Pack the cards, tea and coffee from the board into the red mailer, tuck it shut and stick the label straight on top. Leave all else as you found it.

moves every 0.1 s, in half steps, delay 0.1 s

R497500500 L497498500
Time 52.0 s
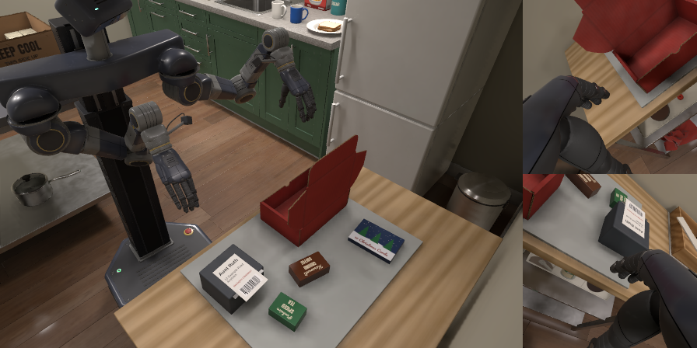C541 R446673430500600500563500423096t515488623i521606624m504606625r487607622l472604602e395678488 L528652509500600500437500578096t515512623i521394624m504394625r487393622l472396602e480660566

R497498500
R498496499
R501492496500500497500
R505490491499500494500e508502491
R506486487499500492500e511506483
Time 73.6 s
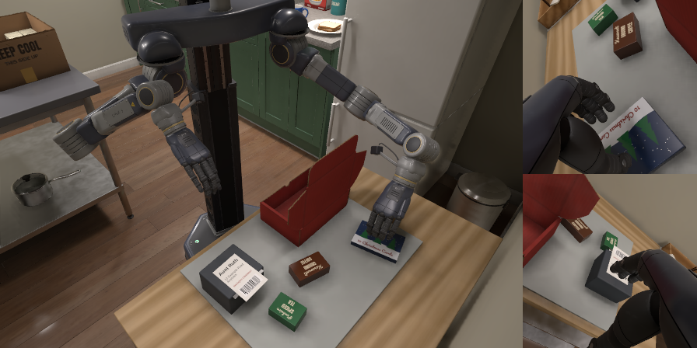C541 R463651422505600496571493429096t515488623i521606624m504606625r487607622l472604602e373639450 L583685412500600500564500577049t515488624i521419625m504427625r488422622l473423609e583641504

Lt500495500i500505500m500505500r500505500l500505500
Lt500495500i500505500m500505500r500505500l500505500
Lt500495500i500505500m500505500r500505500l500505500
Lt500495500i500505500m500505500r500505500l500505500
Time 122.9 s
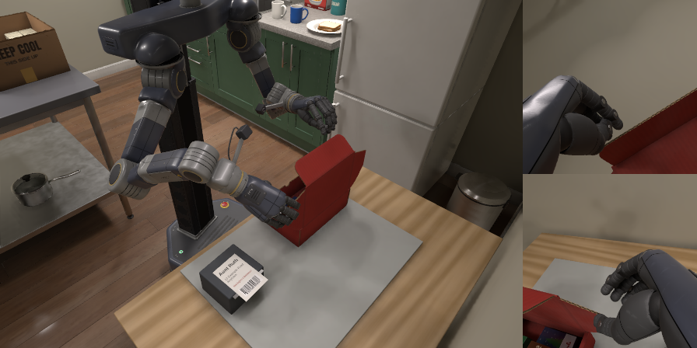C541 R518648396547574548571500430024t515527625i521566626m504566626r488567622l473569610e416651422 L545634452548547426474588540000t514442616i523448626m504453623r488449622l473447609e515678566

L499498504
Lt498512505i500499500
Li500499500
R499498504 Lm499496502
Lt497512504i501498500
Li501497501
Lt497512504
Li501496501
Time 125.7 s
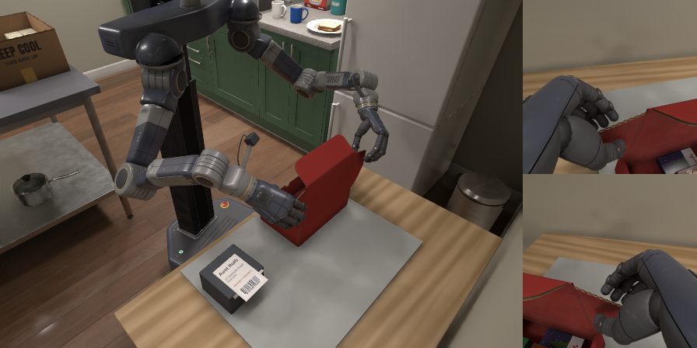C541 R523657403550574545571495430024t515527625i521566626m504566626r488567622l473569610e416659427 L575657454455574450429505570024t515473624i521434625m504434625r487433622l472431610e545653562

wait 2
Rt500505500i500495500m500494500r500494500l500494500 Lt500495500i500504500m500505500r500505500l500506500
hold
R499498502t500505500i500494500m500494500r500494499l500494500 Lt500495500i500504500m501505500r500505500l501506500
Rt500505500i500494500m500494500r500494499l500494500 Lt500495500i500504500m501505500r500505500l501506500
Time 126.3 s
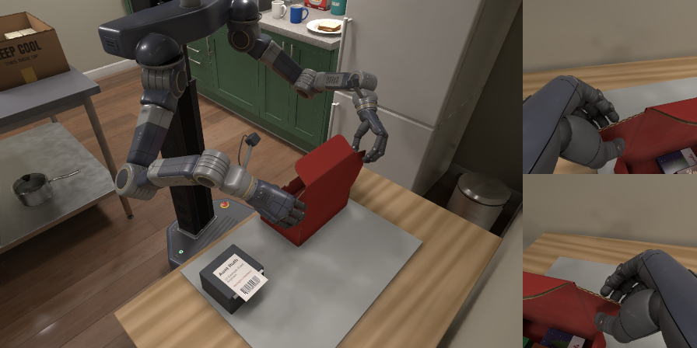C541 R523657403550574545571495430015t515531625i521562626m504561626r488562622l472563610e417659427 L574657454455574450429505570016t515469624i521437625m504438625r487438622l472436610e545653562

Rt500505500i500494500m500494500r500494500l500494500 Lt500496500i500504500m500505500r500505500l500506500
Rt500505500i500494500m500494500l500494500 Lt500496500i500505500m500505500r500505500l500506500
Rt500505500i500494500m500494500r500495500l500494500 Lt500495500i500505500m500505500r500505500l500506500
Rt500505500i500494500r500495500 Lt500495500i500505500m500505500r500505500
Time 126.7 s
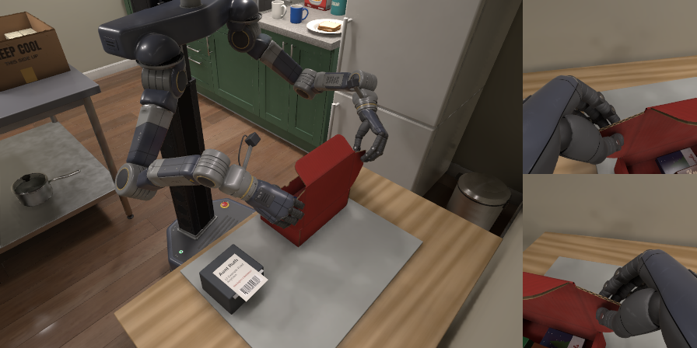C541 R523657403550574545571495430003t515537625i522555626m504554626r488556622l472556610e417659427 L574657454455574450429505570006t515464624i521442625m504444625r487443622l472443610e545653562

Rt500503499i499497499m500498499r500495500l500497499 Lt500495500i500505500m500505500r500505500
Rt500506498i499496498m500498498r500494500l500495499 Lt500499500i500504500m500501500r500504500l500502500
Rt501512495i499494497m500496497 Lt500493498i500502499m500501499l500502500
Rt502516494i499493497r500497499 Lt501487495i499504498m500502498
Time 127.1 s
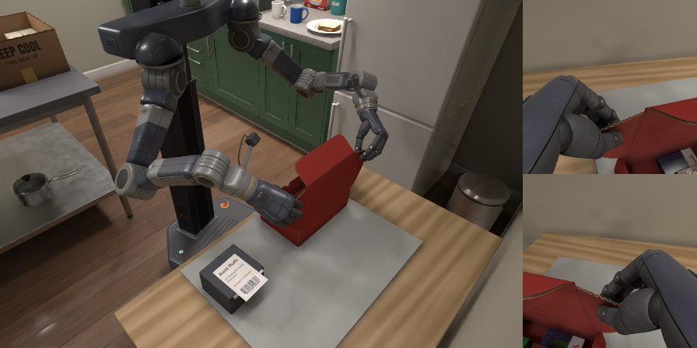C541 R523657403550574545571495430000t515537625i521552625m504552625r487550622l472551609e417659427 L575657454455574450429505570001t515462625i521447626m504447626r487448622l472447610e545653562

Rr501497499 Lt501484494i499505497m500503498r501503499
Ri500492497 Li499506497
Rt501514495i500492497r501497499e510506503 Lt501485495i500508497m500505498l500502500
Re527522514
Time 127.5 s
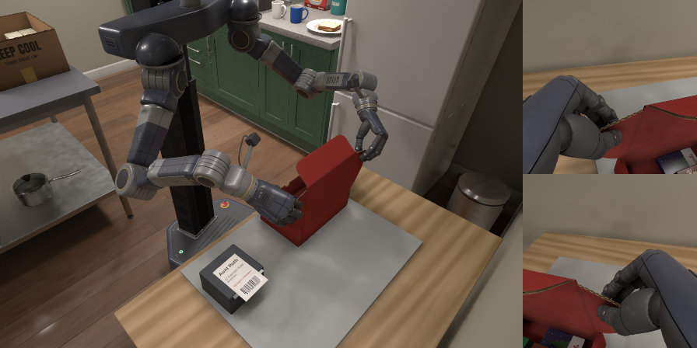C541 R523657403550574545571495430000t515539624i521552625m504552625r488550622l472549609e417660428 L574657454455574450429505571000t515460624i521446625m504447625r488448622l472449610e545653562

Re539530522
Re541530523
Re541526523
Re544524523
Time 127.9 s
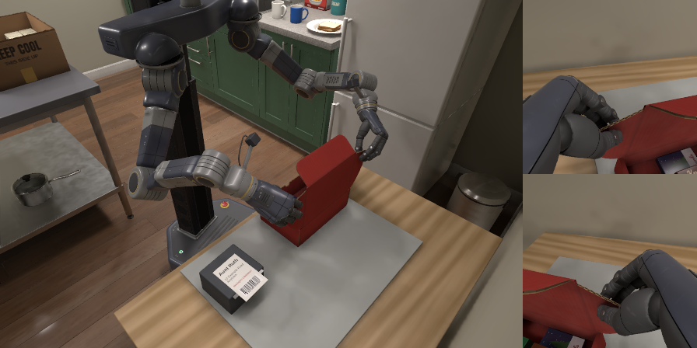C541 R523657402550574545571495430000t515539624i521552625m504552625r488549622l472549609e426666433 L574657454455574450429505570000t516460625i521446625m503447625r488449622l472450610e545653562

Re542520521
Re540516520
R499498504498504499500e532516521 L499498502500496500500
R499498504497510497500e518516522 L497498503497490497500
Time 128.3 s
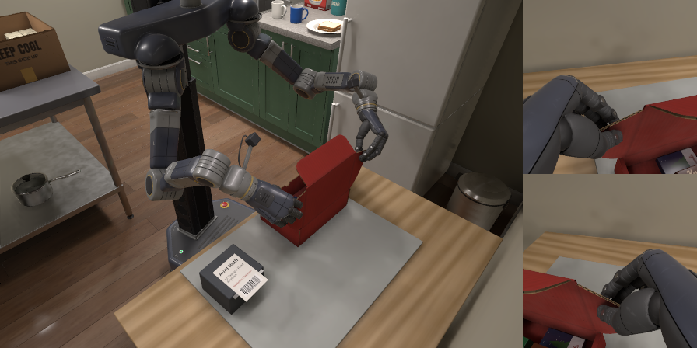C541 R523657402550574545571495429000t515539624i521552625m504552625r488549622l472549609e434671439 L575657454456574450429505570000t516460625i521446625m503447625r488449622l472450610e545653562

R498498506495522496500 L496500505495478493500
R498498506491532492500 L495500506493468492500
R497500507489538491500 L493500505492460491500
R497500510491544492500i499493497m500497499r501496498 L493500505490456490500
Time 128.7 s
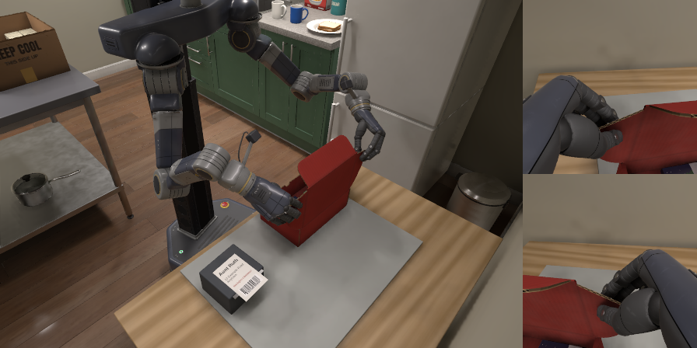C541 R523657403560574530556488418000t515539624i521552625m504552625r487550623l472549609e434677448 L574657454470574440417511555000t516460625i522447625m503447625r488448623l472450610e540660565

R496500512494546495500 L489500507493456492500i499507497r500505498
R496500515497544497500 L487500507497454497500
R495500519504542501500t501514495r501493497 L484500507501456506500e479512472
R494500523516540503500 L481500508503458515500e491500467
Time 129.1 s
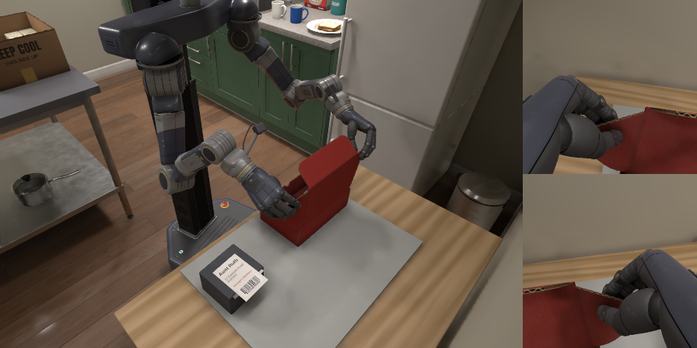C541 R523657404569572505525483405000t515539624i521552625m503552626r487552623l472549609e435681459 L573657455495572431404517524000t515460625i521447625m503447626r487447623l472450610e533666561

R494500526524538502500 L477500507502462523500i499506498r502507497
R496502527530534498500 L475502505497466529500
R496504530530532491500 L472504506490468531500
R496506533527532483500 L468508508484468529500
